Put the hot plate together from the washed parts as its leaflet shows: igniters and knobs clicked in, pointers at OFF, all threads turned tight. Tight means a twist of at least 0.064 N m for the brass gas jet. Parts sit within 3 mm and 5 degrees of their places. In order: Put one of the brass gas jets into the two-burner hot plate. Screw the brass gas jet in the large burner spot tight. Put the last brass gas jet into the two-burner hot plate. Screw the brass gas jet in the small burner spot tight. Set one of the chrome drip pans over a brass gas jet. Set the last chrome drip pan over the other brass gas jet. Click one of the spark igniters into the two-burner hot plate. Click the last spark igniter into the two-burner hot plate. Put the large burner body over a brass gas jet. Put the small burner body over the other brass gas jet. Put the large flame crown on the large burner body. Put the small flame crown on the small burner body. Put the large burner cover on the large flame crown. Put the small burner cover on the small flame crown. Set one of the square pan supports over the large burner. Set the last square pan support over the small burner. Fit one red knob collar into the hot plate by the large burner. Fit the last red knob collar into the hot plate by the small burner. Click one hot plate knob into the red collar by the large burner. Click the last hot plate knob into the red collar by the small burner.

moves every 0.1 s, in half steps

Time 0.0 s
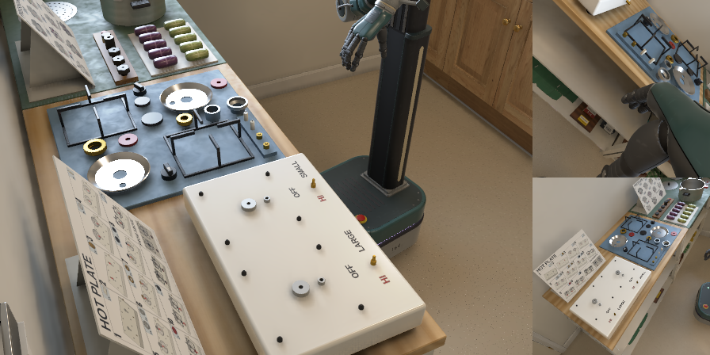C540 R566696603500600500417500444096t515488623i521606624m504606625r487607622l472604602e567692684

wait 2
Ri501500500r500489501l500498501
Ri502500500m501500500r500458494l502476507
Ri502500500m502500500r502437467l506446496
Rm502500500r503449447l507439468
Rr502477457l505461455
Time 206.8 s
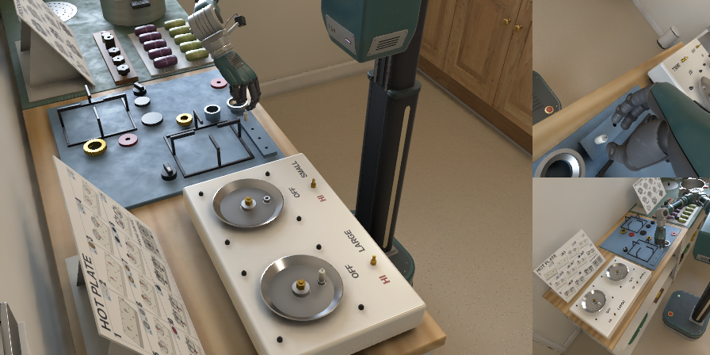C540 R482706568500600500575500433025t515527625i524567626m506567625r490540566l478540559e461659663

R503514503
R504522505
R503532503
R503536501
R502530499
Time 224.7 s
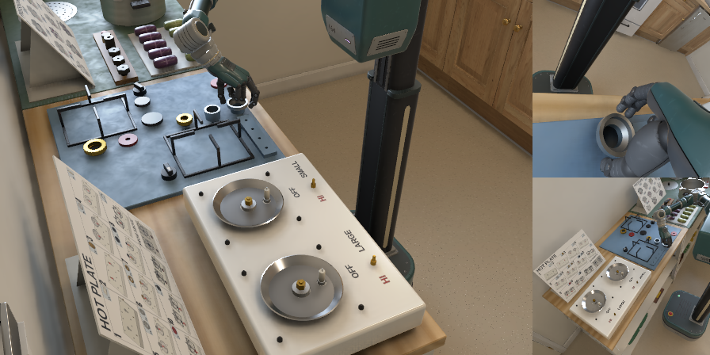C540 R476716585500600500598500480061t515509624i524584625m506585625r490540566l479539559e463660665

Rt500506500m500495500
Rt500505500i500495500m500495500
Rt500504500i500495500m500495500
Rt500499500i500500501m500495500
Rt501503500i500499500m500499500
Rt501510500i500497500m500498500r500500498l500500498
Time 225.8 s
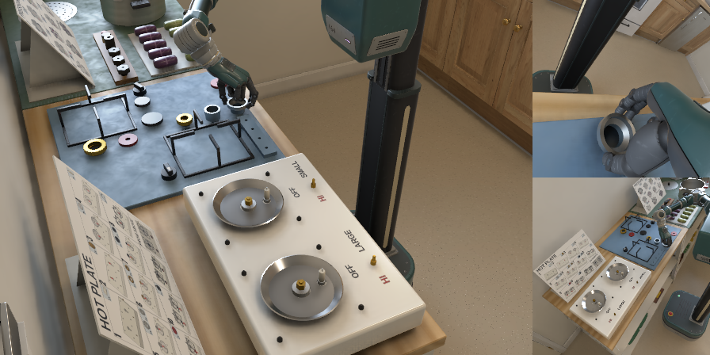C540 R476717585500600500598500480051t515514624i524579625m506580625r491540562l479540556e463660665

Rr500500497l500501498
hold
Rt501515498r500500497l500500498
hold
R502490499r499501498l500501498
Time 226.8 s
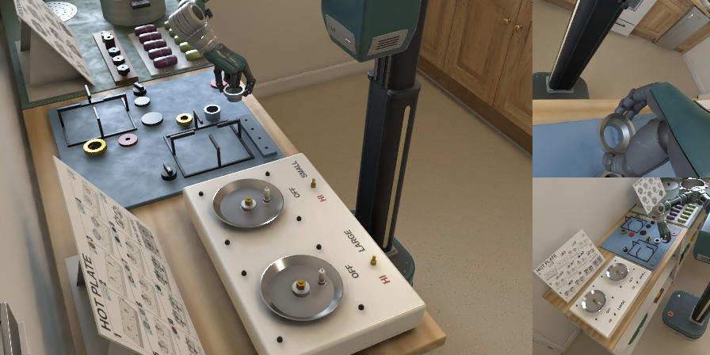C540 R474704582500600500597500477050t515514624i524579625m506580625r490541556l478542551e461656664

R454444437500512500500r500502499
R443448424500516500500
R439450417500520500500
R439452417501520502500
R443454422501518502500e477476430
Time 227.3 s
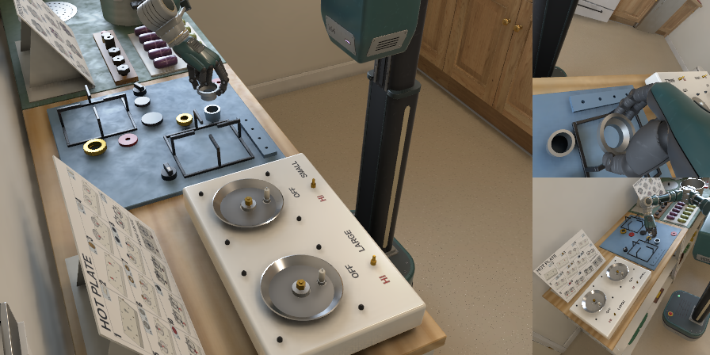C540 R458690562500600500593500462050t515514624i524579625m506580625r490543556l478542551e453652647

R449458428501516502500
R462468447501512502500
R476480466499508503500
R489490485
R498496494
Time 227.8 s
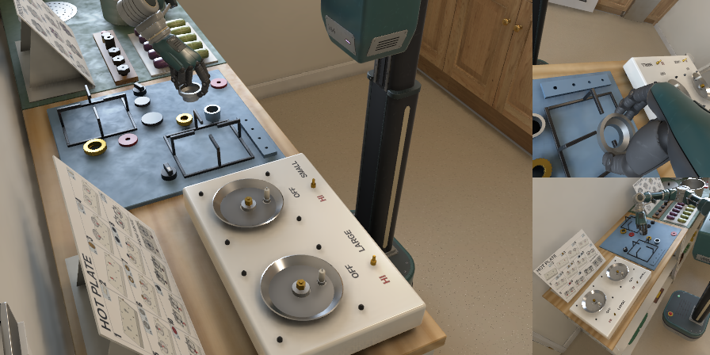C540 R450684552500600500589500455050t515514624i524579625m506580625r490543556l478542551e450648635

R504500499500500500500
R504500499
hold
B500503500
B500509500
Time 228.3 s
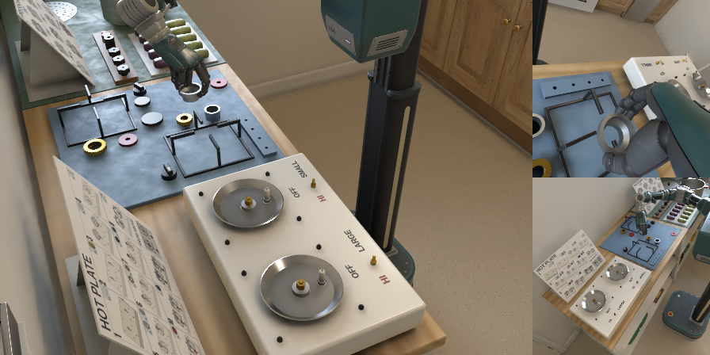C540 R450684551500600500589500455050t515514624i524579625m506580625r490543556l478542551e450648635

B500518500
B501526500
B501534500
B501540500
B501546500
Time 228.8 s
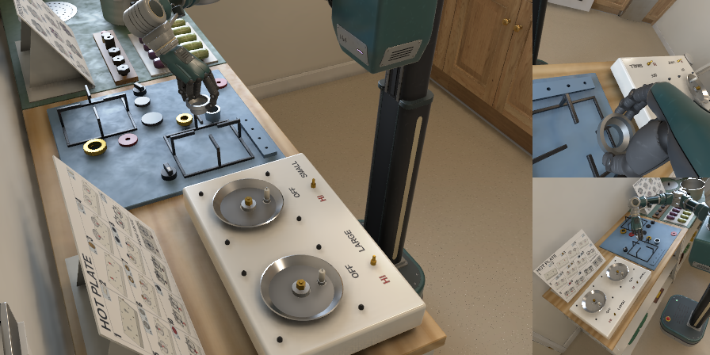C540 R457684536500600500589500455050t515514624i524579625m506580625r490543556l478542551e456648622

B501552500
B501557500
B501562500
B501566500
B501569499
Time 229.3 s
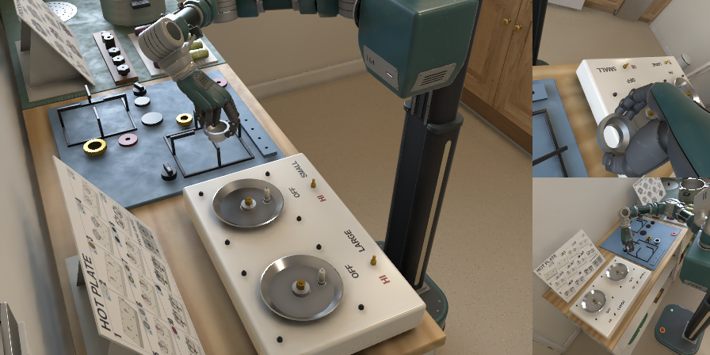C540 R471684507500600500589500455050t515514624i524579625m506580625r490543556l478542551e469648594

B502571499
B502573500
B501574500
B501574500
B502574500
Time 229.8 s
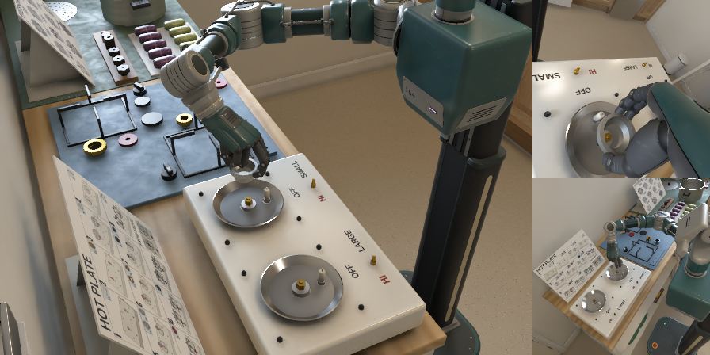C540 R487684472500600500589500455050t515514624i524579625m506580625r490543556l478542551e485648560

B502573500
B501570500
B501567500
B501563500
B501559499
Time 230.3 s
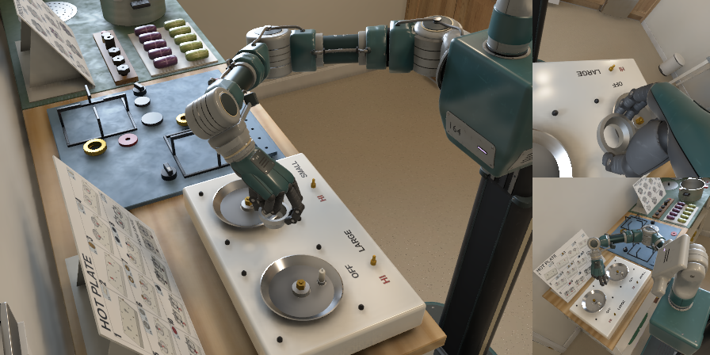C540 R502684440500600500589500455050t515514624i524579625m506580625r490543556l478542551e500648527

B501554499
B501549500
B501542500
B501536500
B501529500
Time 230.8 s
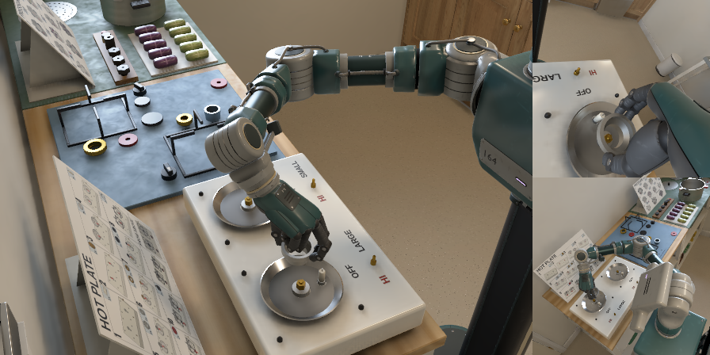C540 R511684419500600500589500455050t515514624i524579625m506580625r490543556l478542551e511648504

B500522500
B500514500
hold
hold
hold
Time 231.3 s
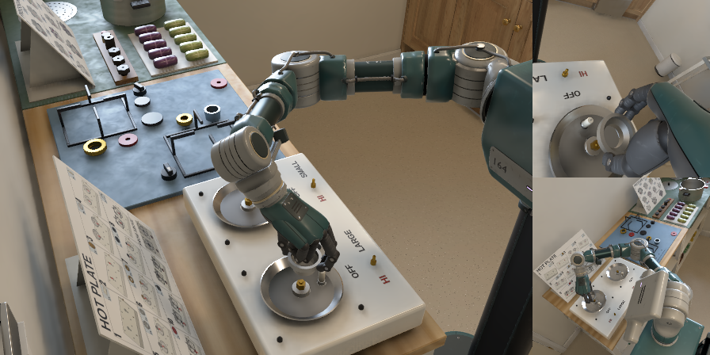C540 R513684415500600500589500455050t515514624i524579625m506580625r490543556l478542551e513648498

hold
hold
hold
hold
hold
R502502499
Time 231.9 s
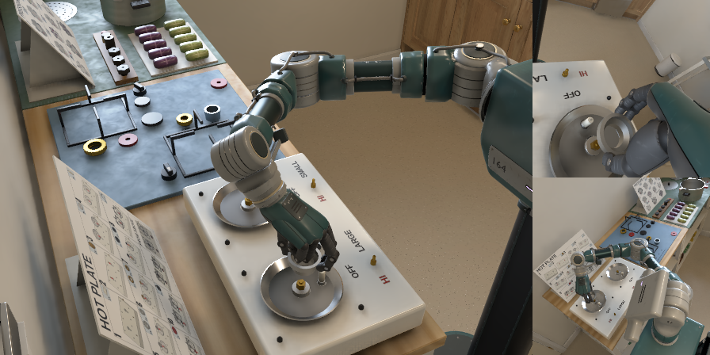C540 R513684414500600500589500455050t515514624i524579625m506580625r490543556l478542551e513648498

R500508500
R498520501
R498532501
R500542500
R504548499
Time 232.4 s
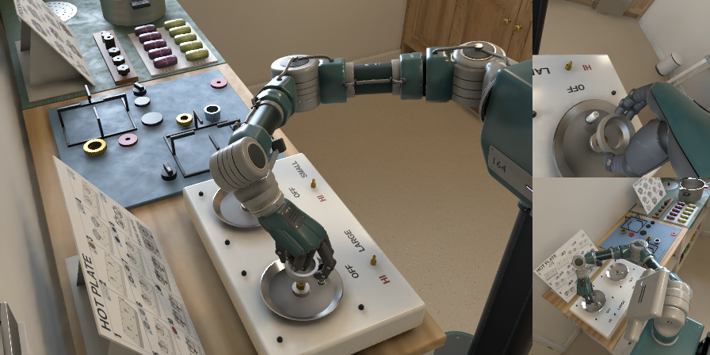C540 R512691415500600500589500455050t515514624i524579625m506580625r490543556l478542551e514651498

R504544499
R504536499
R502522499
R504512499
R504504499
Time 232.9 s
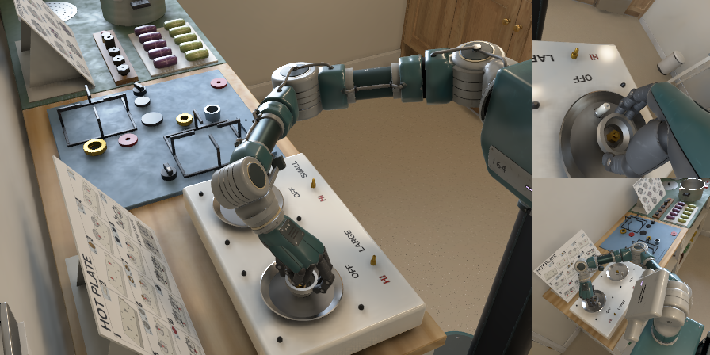C540 R512699415500600500589500455050t515514624i524579625m506580625r490543556l478542551e514656499

hold
hold
R502500499
R502502499t501511499i499494500m500494500
Rt500504500i500498500m500498500
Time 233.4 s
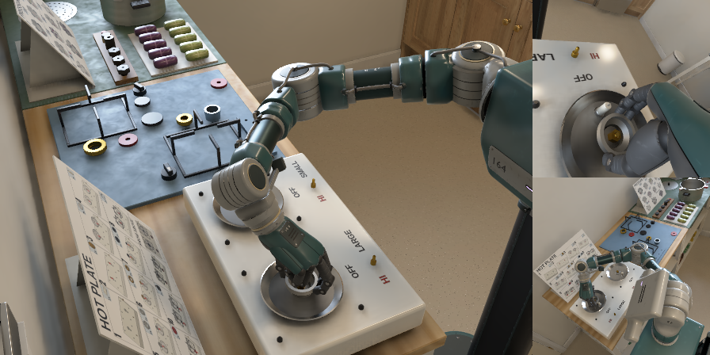C540 R512700415500600500589500455051t515514624i524579626m506580625r490543556l478542551e514656499

Rt500499500i500501500m500501500
R501502497t500499500i500501500
Rt500499500i500502500m500502500
R502500499t500498500i500502500m500502500
R504496499t500494500i500506500m500506500r500499501l500499501
Rt500494500i500506500r500499502l500500503
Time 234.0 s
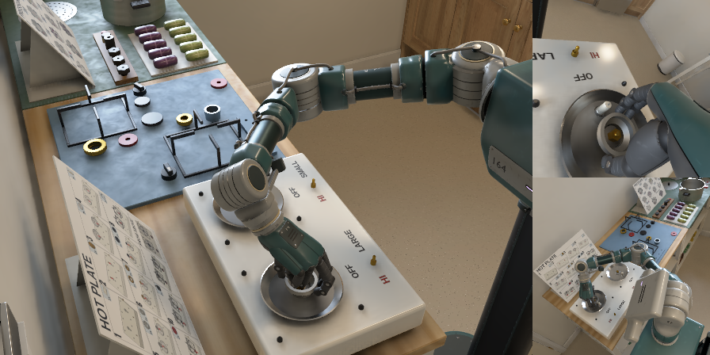C540 R512700414500600500589500455058t515510624i524583626m506584625r490543556l478542551e514656498

Rm500504500r500498506l500499504
Rr500499504l501498506
Rr500497504
R502498499r500498503l500499502
R502490499r500499503l500500502
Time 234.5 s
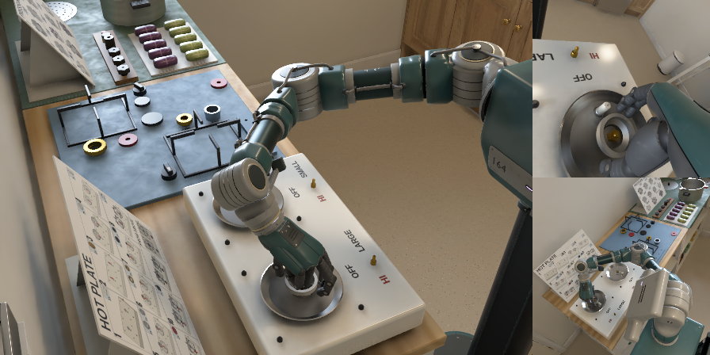C540 R512700414500600500589500455067t515506624i524587626m507587625r490539562l478540558e514656498

R503480501e498486501
R504464505e498480507
R504454513500502500500t500502500i500498500m500497500r500501502l501499501e499478515
R506456530500506500500t500505500i500495500m500495500
R505466542500510500500m500495500
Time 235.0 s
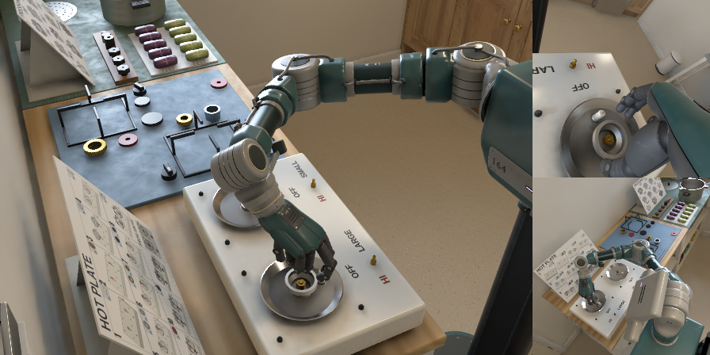C540 R512691417500600500588500453063t515507624i524585626m506585625r490540565l479539560e514651502

R507480542500508500500t500504500i500495500m500496500
R507490534500506500500t500501500i500499500m500499500
R506498517502504499500t501506500i500497500m500497500r500500499l500500499
Rt501500500i500499500m500499500r499500500l500501500
Rt500506500i500496500m500497500r500500499l500500499
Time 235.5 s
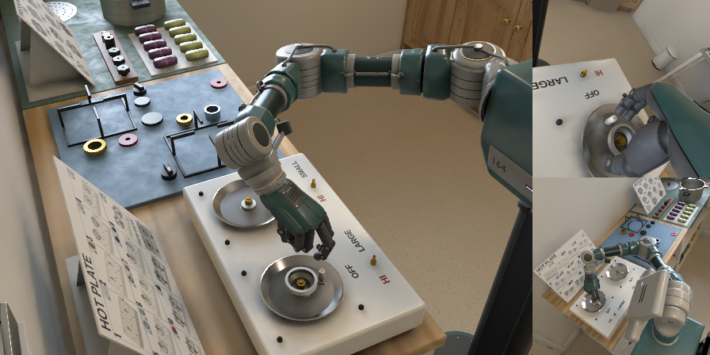C540 R513688425500600500586500449053t515513625i524581626m506581625r490540565l479539559e516650510

R502500499t500499500i500501500m500501500r500500501l500500501
Ri500501500m500501500
Rt500498500 B500497500
B500493500
B500487500
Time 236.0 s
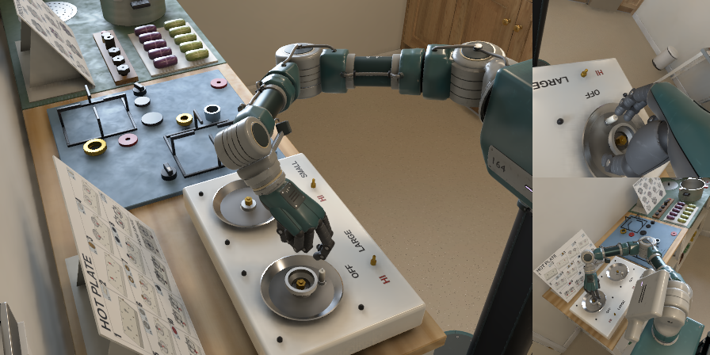C540 R512689426500600500586500449053t515513625i524581626m506581625r490540566l479539560e515650511

Rl500500499 B500482500
B500477500
B499473500
B499469500
B499465500
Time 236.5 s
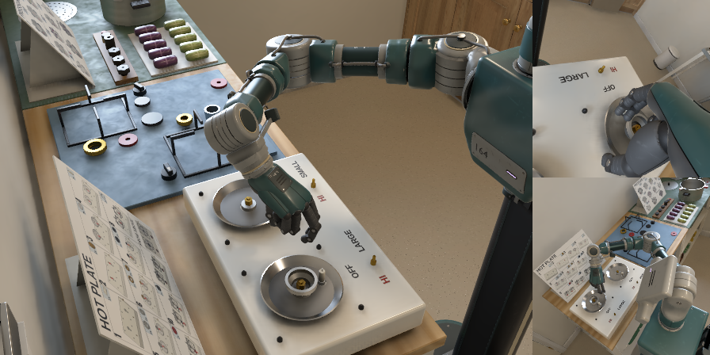C540 R507689437500600500586500449053t515513625i524581626m506581625r490540566l478539559e510650522

B500460500
B500457500
B499453500
B499451499
B499448500
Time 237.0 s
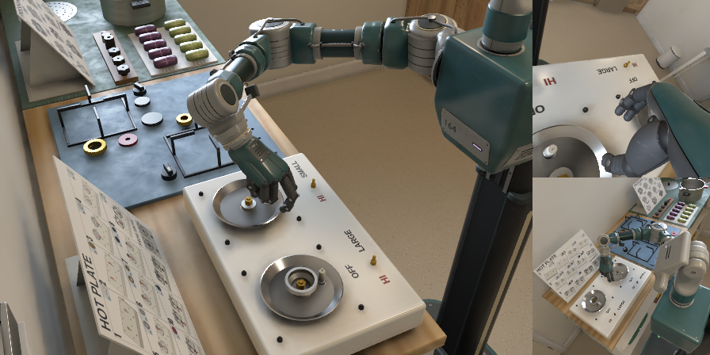C540 R497689458500600500586500449053t515513625i524581626m506581625r490540566l478539559e501650543

B499447500
B499445500
B499443499
B499442500
B499442500
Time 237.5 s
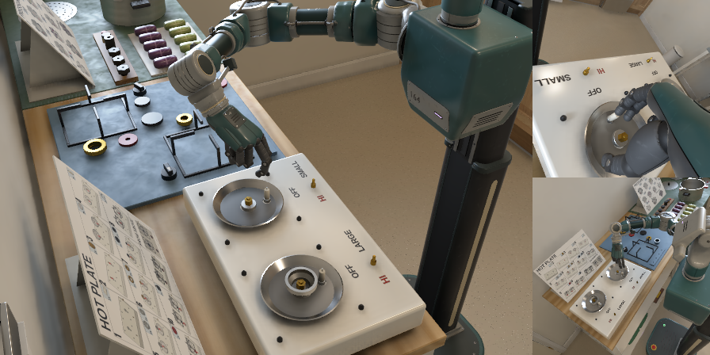C540 R485689485500600500586500449053t515513625i524581626m506581625r490540566l478539559e488650570

B499443500
B499444500
B499445500
B499446500
B499448500
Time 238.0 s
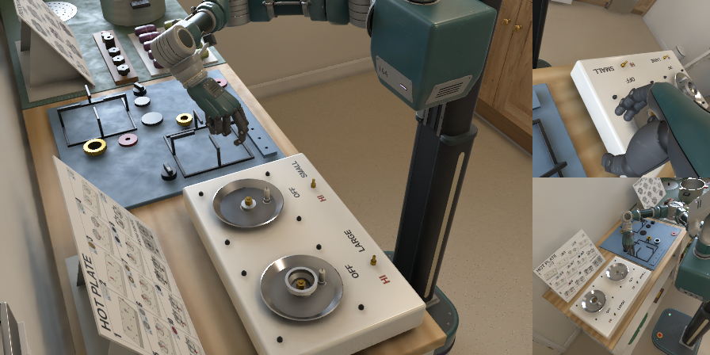C540 R473689512500600500586500449053t515513625i524581626m506581625r490540566l478539559e476650597

B500451500
B500454499
B499457499
B499461500
B500465500
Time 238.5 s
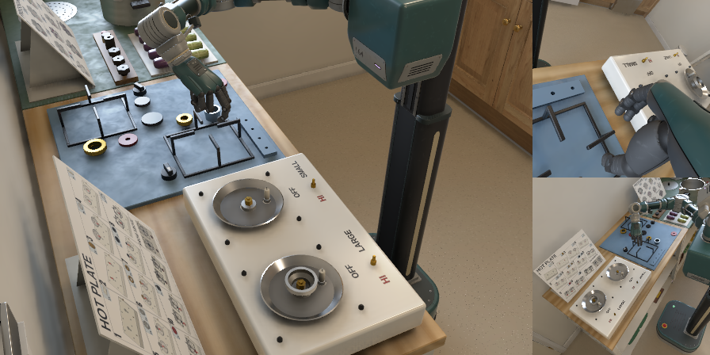C540 R463689534500600500586500449053t515513625i524581626m506581625r490540566l478539559e466650618

B500469500
B500473500
B499478500
B500483500
B500488500
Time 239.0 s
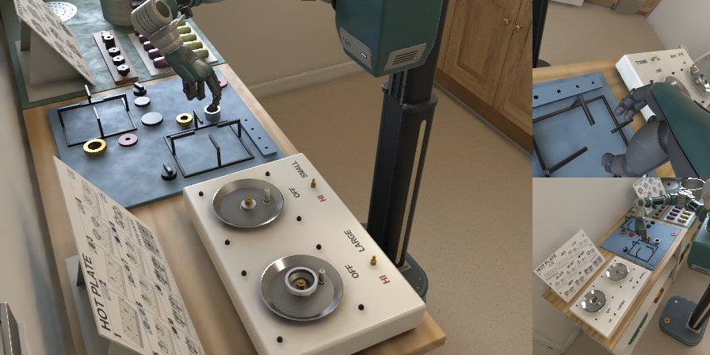C540 R457689546500600500586500449053t515513625i524581626m506581625r490540566l478539559e461650630

B500493500
hold
hold
hold
hold
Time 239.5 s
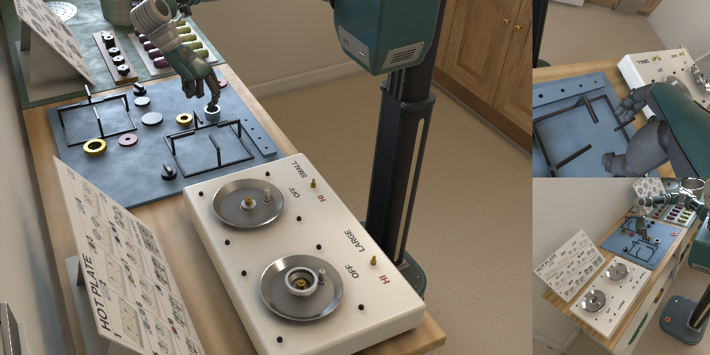C540 R457689547500600500586500449053t515513625i524581626m506581625r490540566l478539559e460650632

hold
R503506510500502500500
R507516521500504500500e511502528
R509530541500508500500e517502545
R510542558500512500500
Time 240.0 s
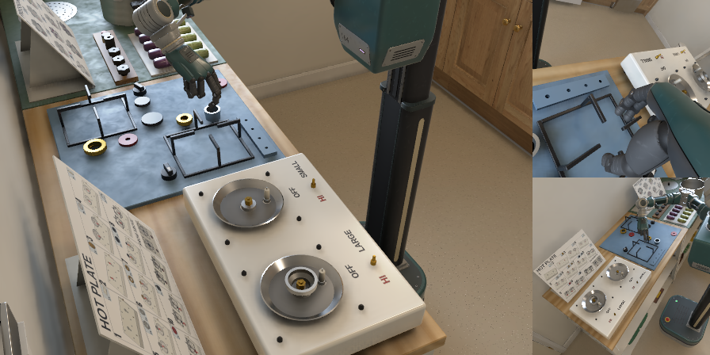C540 R457692552500600500584500446053t515513625i524581626m506581625r490540566l478539559e462650637

R512552574500514500500
R511554578500516500500
R512554574500516500500
R511548566500514500500
R507536548501510502500
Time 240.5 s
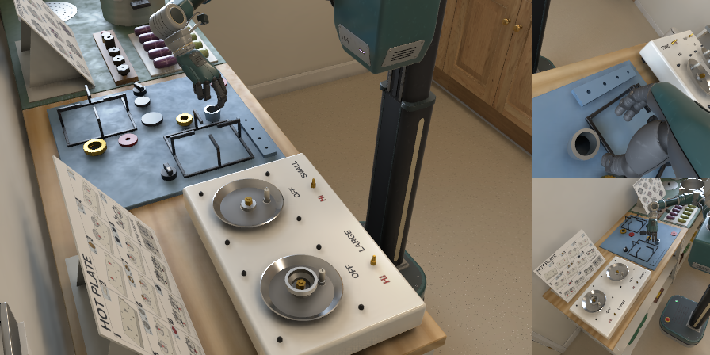C540 R459705569500600500577500436053t515513625i524581626m506581625r490540566l478539559e473653657

R506524530
R504510513500502500500
hold
hold
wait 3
R503500497
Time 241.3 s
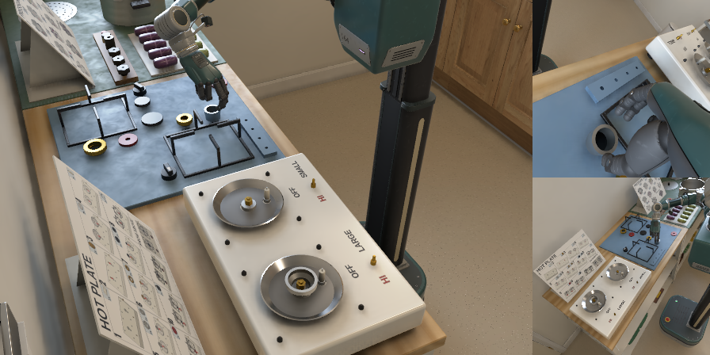C540 R460709575500600500574500433053t515513625i524581626m506581625r490540566l478539559e475654661

hold
R503498497
hold
hold
R503504501
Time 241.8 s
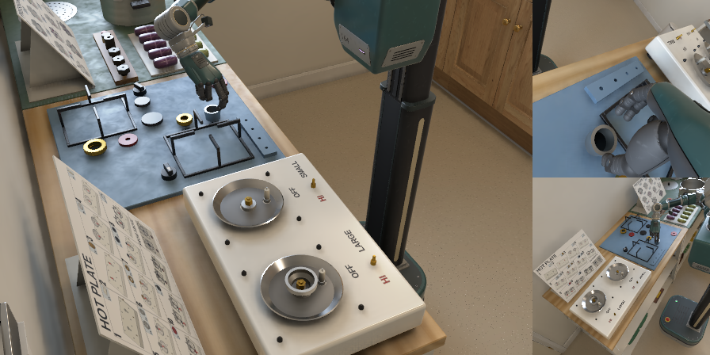C540 R460709575500600500574500433053t515513625i524581626m506581625r490540566l478539559e475654660

R502510506
R502522508
R502530506
R503530503
R502524499t500503500i500497500m500497500
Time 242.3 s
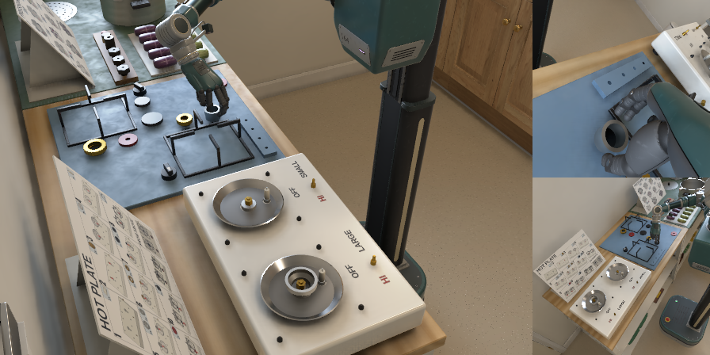C540 R460715576500600500574500433053t515513625i524581626m506581625r490540566l478539559e476655661

R502514499t500505500i500495500m500495500
R502506499i500495500m500495500
Rt500505500i500495500m500495500
R504500499t500504500i500494500m500495500
Rt500504500i500494500m500495500
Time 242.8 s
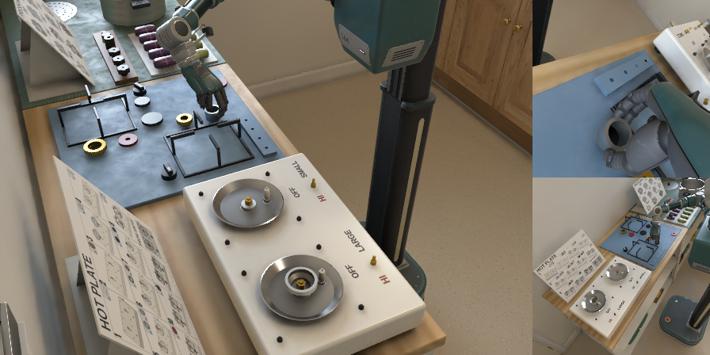C540 R460717576500600500574500433040t515518625i524573626m506573625r490540566l478539559e476656661

Rt500499500i500494500m500495500
Rt500504499i500498499m500499499
Rt501511498i499497499m500497499r500500498l500500498
R502498499t501518496i499496498m500496498r500500497l501500497
R502488499t501516497i499494499m500494498r500500497
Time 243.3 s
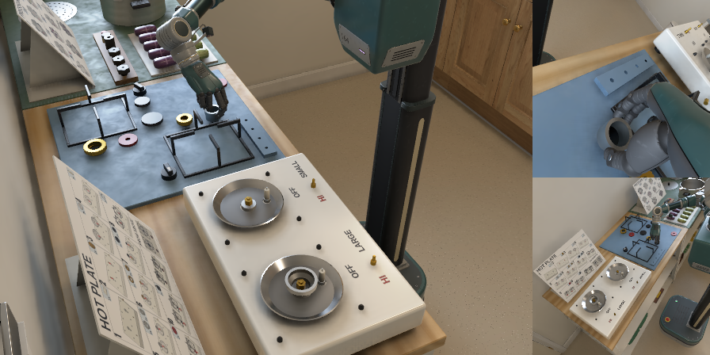C540 R460717576500600500574500433037t515520624i524572625m507573625r490540564l479539557e476656661

R503474497i499492499m500493498r500500497l501501497
R505456490500504500500r500500497e499482503
R508444479500508500500r500500497l500500498e492476496
R512436454500516500500i499492498r500500497l500500498e488484489
R519438429500524500500e479490475
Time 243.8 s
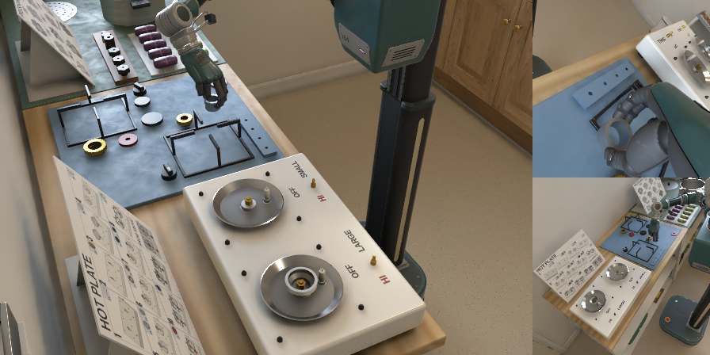C540 R461704570500600500568500427037t515520624i524571626m507572625r490540560l479540554e474652660

R524446408500530500500r500501497l500501498
R527458396500534500500
R530470391500538500500
R530478387501540502500r499501499l500501499
R532486384501540502500
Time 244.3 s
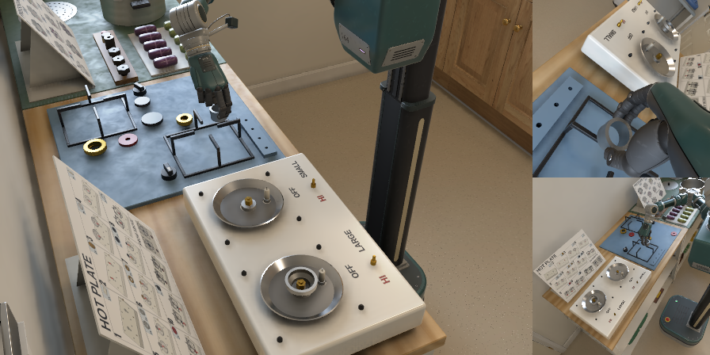C540 R468695542500600501541501409037t515520624i524571625m507572625r490541557l478541552e465652645

R532488384500540500500e464492417
R530488385498540501500r500501499
R530488385499540503500
R532490384501540502500
R529490383501540502500
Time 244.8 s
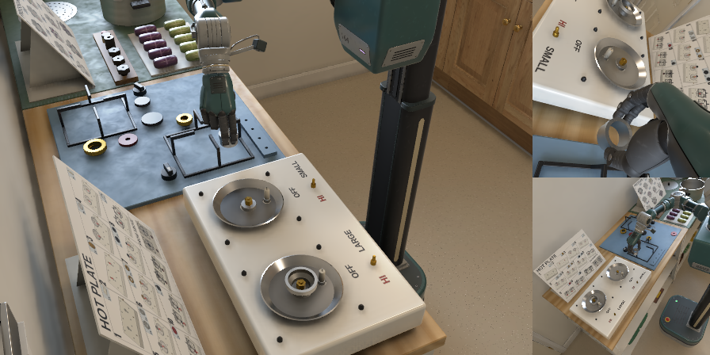C540 R476692512500600501507501400037t515520624i524571625m507572625r490542556l478542551e457650619

R529490383499540503500
R530490385499542503500
R530490385499542503500e515488371
R530490385499540503500e523486377
R527496390501538502500e533492382
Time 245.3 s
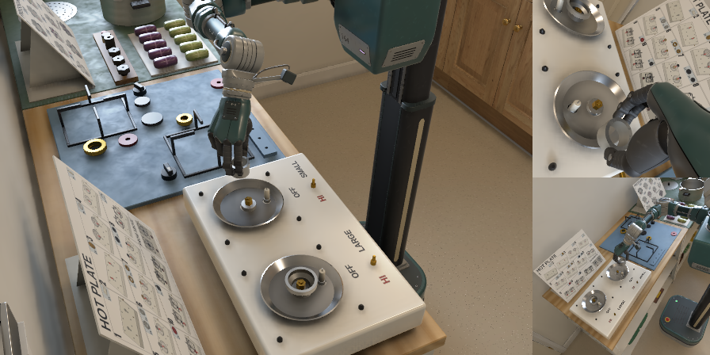C540 R483689482500600500471500404037t515520624i524571625m507572625r490542556l478542551e460647586

R524502401501536502500e540496390
R518508427501526502500
R512508454499516503500
R504504480498510501500
hold
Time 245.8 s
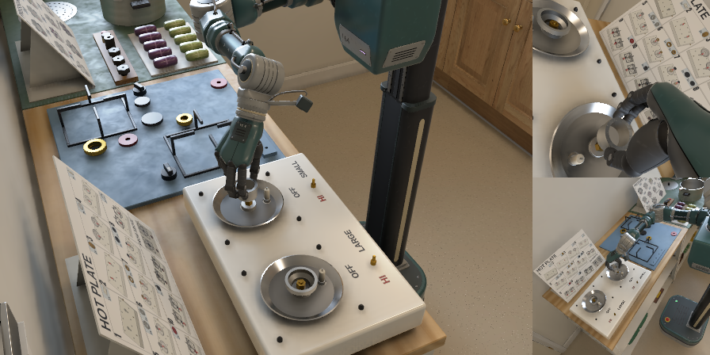C540 R487690467500600500455500411037t515520624i524571625m507572625r490542556l478542551e467647568

R501500502
hold
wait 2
R501500502
hold
hold
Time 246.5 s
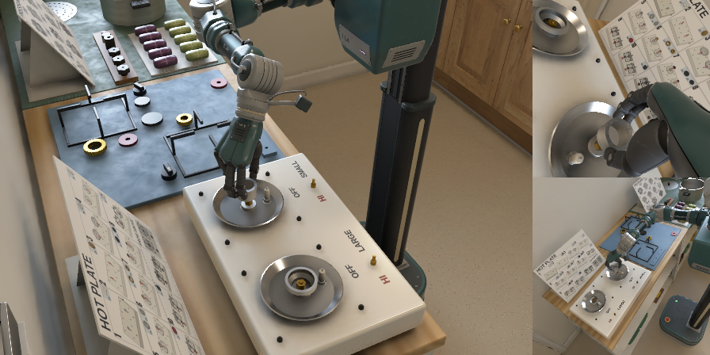C540 R487691468500600500454500411037t515520624i524571625m507572625r490542556l478542551e467647568

R503500501
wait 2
R503504503
R504508507
R505520509
R505528509
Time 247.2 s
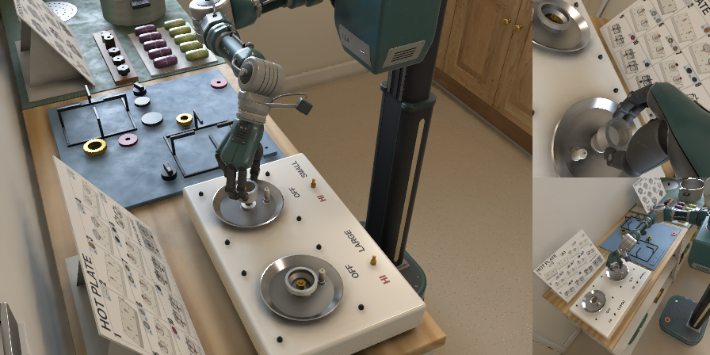C540 R487694469500600500455500411037t515520624i524571625m507572625r490542556l478542551e467648569

R504534507
R503532503
R503522501
R502512499
hold
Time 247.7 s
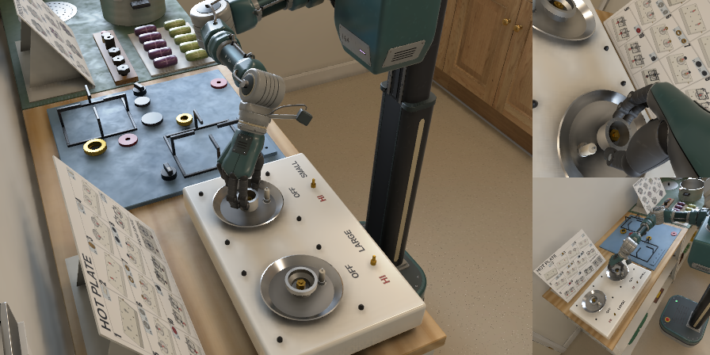C540 R487700470500600500454500411037t515520624i524571625m507572625r490542556l478542551e467652570

hold
hold
R502502499
Rt501511498i499494499m499494498r500501500
R502502499t500504500i500498500m500498500
R503504501t500499500i500501500m500501500r500499500
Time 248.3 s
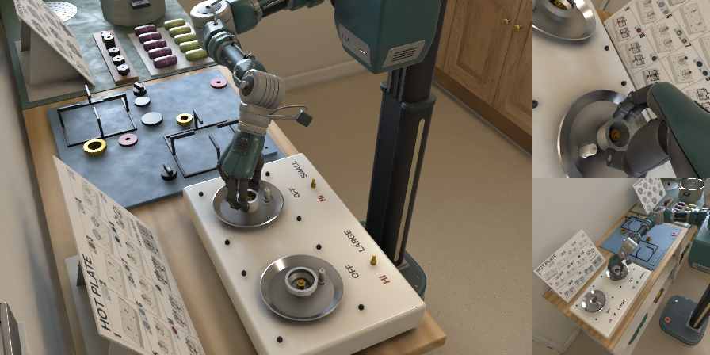C540 R487700469500600500454500411038t515519624i524571625m506572625r490543556l478542551e467653570

Rt500499500i500502500m501502500r500499500
R503502501t500499500i500502500m500502500
Rt500498500i500502500m500503500
R503496501t500495500i500507500m500506500r500500501l500499501
Rt500495500i500507500m500506500r500498503l500499504
Rr500499506l500499503
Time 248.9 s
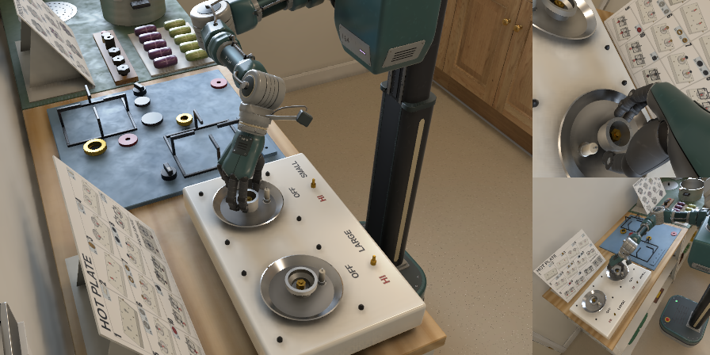C540 R487700470500600500454500411050t515514624i524579625m507579625r490541558l478541553e467653570

Rr500499504l501499505
Rr500500503l501499504
R502498499r500500502l501499504
R502488499r500500502l500500502
R501476502r500500502
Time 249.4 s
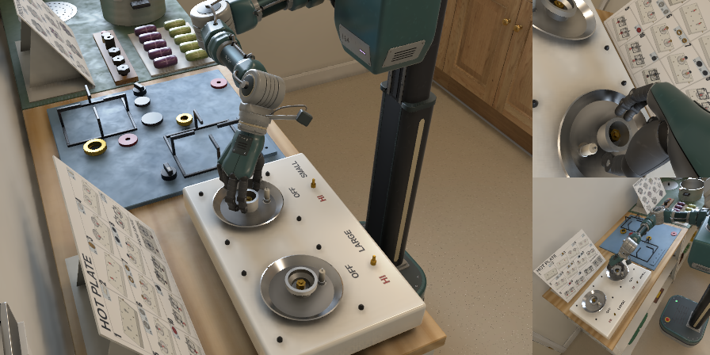C540 R487700470500600500454500411053t515513624i524580625m507581625r490540563l479539558e467652570

R490464509r500500502l500500501e491476511
R473462521500502500500t500498500i500503500m500503500r500500502e483472526
R446474541500504500500t500493500i500507500m500507500
R424494557500506500500
R409508568500506500500
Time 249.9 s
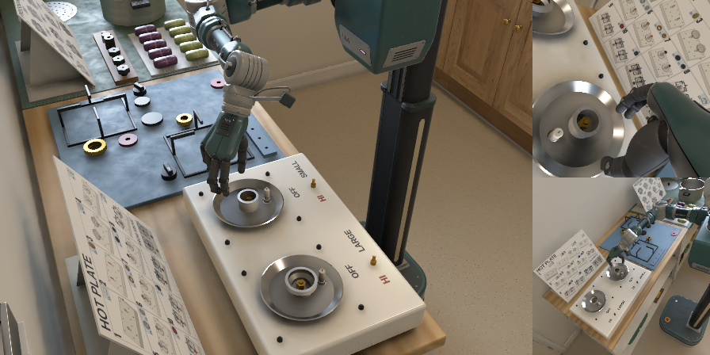C540 R477693477500600500452500412064t515507624i524586626m507586625r490540566l479539560e462648579

R405518571500508500500
R404522572500508500500e481504582
R404520572500508500500e486504578
R403518570500508500500e491506575
R403522570502508499500
